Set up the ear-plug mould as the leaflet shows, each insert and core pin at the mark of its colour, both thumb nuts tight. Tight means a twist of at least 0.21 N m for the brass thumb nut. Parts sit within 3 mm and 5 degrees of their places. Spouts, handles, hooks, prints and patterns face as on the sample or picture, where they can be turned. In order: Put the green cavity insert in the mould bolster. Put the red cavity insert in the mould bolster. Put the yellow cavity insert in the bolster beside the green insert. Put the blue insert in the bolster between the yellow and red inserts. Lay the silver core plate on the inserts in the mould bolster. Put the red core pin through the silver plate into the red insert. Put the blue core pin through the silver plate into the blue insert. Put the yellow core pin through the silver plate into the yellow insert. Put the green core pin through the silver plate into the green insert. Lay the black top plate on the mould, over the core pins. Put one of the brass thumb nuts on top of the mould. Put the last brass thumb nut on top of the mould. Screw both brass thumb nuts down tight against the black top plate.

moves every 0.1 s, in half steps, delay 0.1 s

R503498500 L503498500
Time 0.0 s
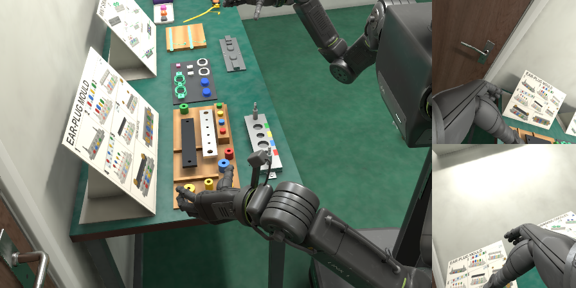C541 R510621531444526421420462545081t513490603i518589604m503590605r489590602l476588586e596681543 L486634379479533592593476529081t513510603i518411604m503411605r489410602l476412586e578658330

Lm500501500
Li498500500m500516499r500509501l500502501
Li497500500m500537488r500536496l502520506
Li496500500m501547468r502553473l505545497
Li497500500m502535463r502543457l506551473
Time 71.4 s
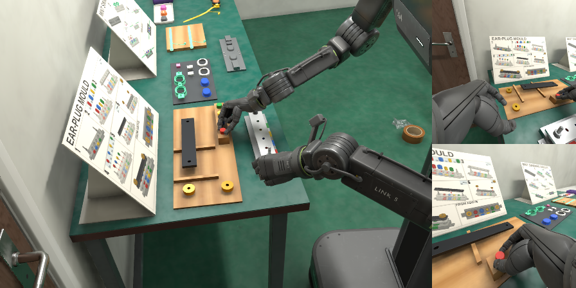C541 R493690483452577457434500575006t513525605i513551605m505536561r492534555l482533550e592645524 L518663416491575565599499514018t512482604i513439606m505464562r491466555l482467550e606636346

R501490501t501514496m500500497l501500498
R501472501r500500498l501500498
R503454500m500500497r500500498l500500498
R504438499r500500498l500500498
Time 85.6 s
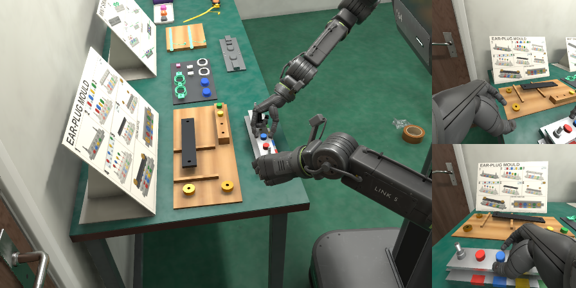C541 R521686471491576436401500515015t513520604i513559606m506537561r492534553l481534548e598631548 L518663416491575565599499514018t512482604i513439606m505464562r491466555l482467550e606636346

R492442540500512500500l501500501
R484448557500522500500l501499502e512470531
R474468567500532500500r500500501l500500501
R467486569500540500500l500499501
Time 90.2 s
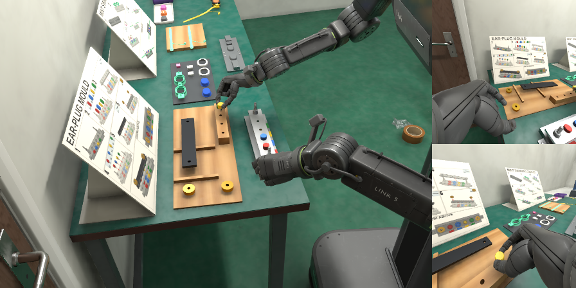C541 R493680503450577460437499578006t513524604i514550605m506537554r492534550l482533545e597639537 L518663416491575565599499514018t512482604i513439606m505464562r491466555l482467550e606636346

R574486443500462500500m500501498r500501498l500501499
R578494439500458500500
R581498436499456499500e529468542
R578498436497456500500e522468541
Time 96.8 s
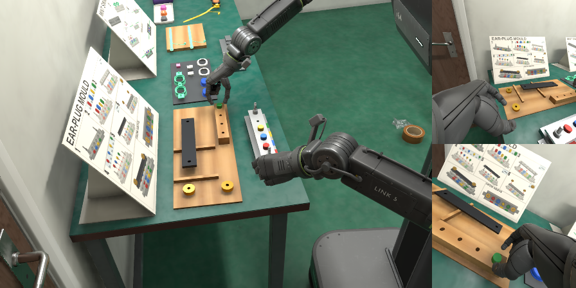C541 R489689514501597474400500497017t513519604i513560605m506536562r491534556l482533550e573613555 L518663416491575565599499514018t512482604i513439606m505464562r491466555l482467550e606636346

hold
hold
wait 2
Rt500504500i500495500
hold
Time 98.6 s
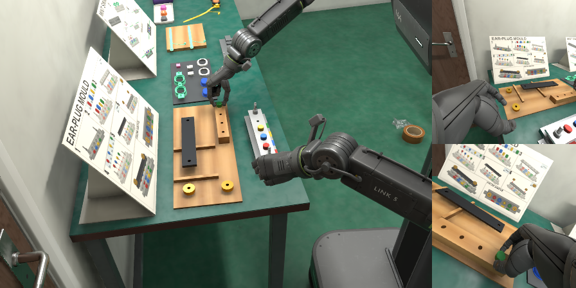C541 R489687514501597474400500497009t513523604i513553605m506536557r492534552l483533547e573612555 L518663416491575565599499514018t512482604i513439606m505464562r491466555l482467550e606636346

R521424484500490500500
R550430459500478500500m500500497r500500498l500500498
R579446435500466500500
R600468419500458500500i502488496m500501498r500501498l500501499
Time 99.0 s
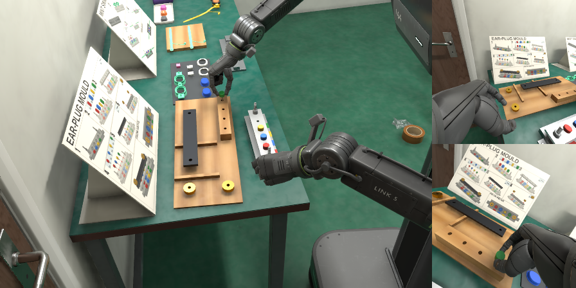C541 R496676509503597475401500488006t513525604i513550604m506537554r492534550l482533544e576605561 L518663416491575565599499514018t512482604i513439606m505464562r491466555l482467550e606636346

R609494410499452499500
R610514409499452499500
R595530422499458499500r500501499l500501499
R570542445499470499500
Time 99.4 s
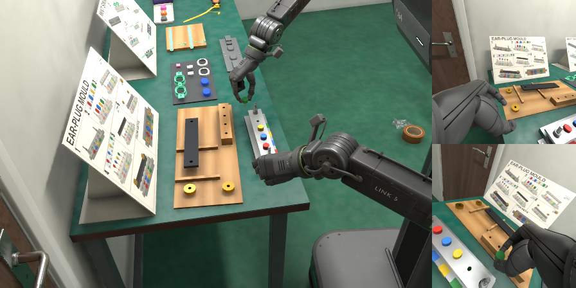C541 R513676495509597477407500462006t513525604i513550605m506537553r492535548l482534544e580605562 L518663416491575565599499514018t512482604i513439606m505464562r491466555l482467550e606636346

R542538468
R520526485499492499500
Rr500501499
hold
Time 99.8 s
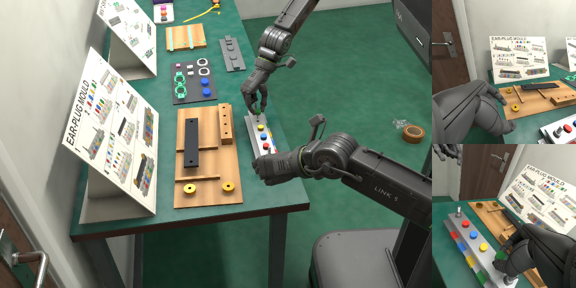C541 R518681491512597477411500455006t513525604i513550605m506537553r492536548l482535543e580608561 L518663416491575565599499514018t512482604i513439606m505464562r491466555l482467550e606636346

hold
hold
R503506500
R503514500
R503522500
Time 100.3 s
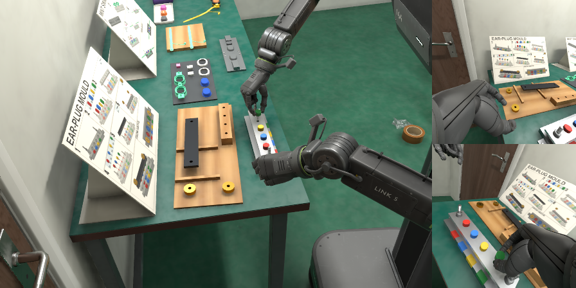C541 R518683491512597477411500455006t513525604i513550605m506537553r492536547l482535543e580608561 L518663416491575565599499514018t512482604i513439606m505464562r491466555l482467550e606636346

R501526499
R503528500
R501524499
Rt500507498
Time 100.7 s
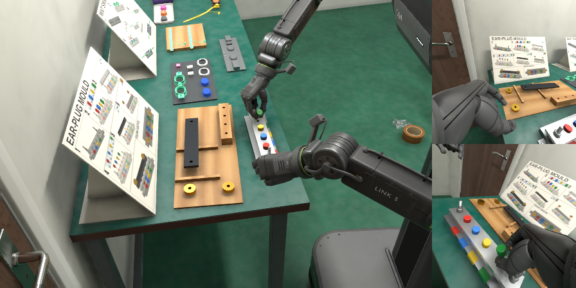C541 R518687491512597477411500455000t514533602i515541602m506537553r492536547l482535543e579610559 L518663416491575565599499514018t512482604i513439606m505464562r491466555l482467550e606636346

R501504499t500504499
Rt499494503i498508504m499499510r500498508l500498507
Rt500498502i499505503
Rt500500502i500502503
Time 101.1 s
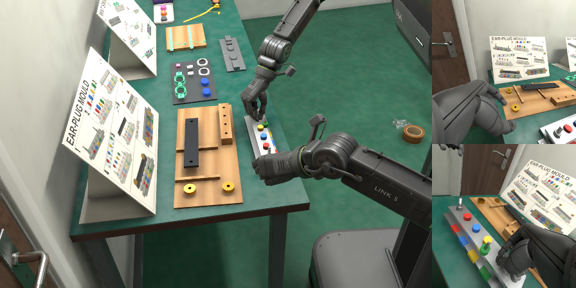C541 R518688491512597477411500455000t513530604i514547605m505536560r492534553l482533548e579611559 L518663416491575565599499514018t512482604i513439606m505464562r491466555l482467550e606636346

Rt500504501i500497501
Rt500505500i501495499
R503498500501500501500t500505500
Rt500506498i501493498m500500499
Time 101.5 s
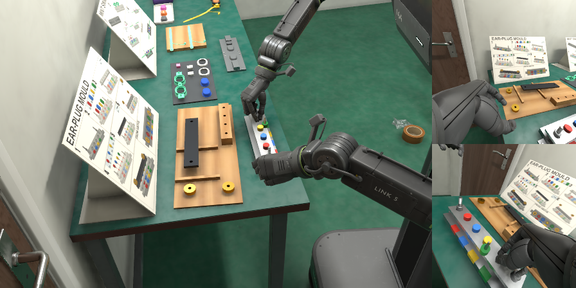C541 R518688491512597477411500455000t513534605i514544605m505536563r492534555l482533550e579611559 L518663416491575565599499514018t512482604i513439606m505464562r491466555l482467550e606636346

Rt501510496i502489496m500500497r500500498l501501498
Rt501514494i502484494
Ri502485494m500500497r500500498
R501490499t501510496i500488495m500500499
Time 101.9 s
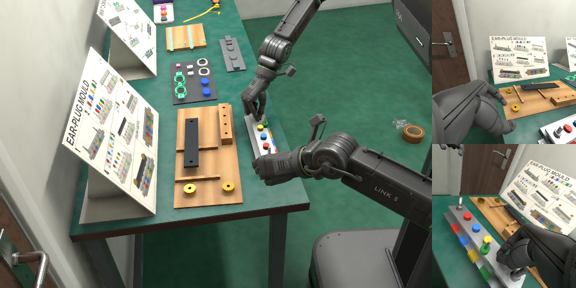C541 R518688491511597477411500455000t511535604i516541605m505537560r492534553l482534548e580611559 L518663416491575565599499514018t512482604i513439606m505464562r491466555l482467550e606636346

R501472499t502500499i499499499m500500501r500500501
R503460500497504500500t502488500i499515501m500500503l500500501
R506458500490512499500t501485500i498522501r500500502
R510466498482522499500i498517500l500500501
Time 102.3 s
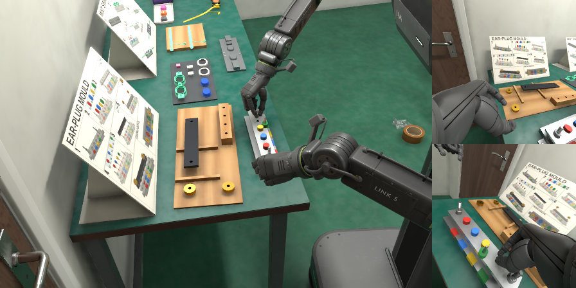C541 R518683491511596475410499457006t512526604i514552606m505536562r492534554l482534549e581609561 L518663416491575565599499514018t512482604i513439606m505464562r491466555l482467550e606636346

R511480497474530498500t500493500l500500501
R513490498472536498500
R511496497470538499500l500499501
R513500498470538499500
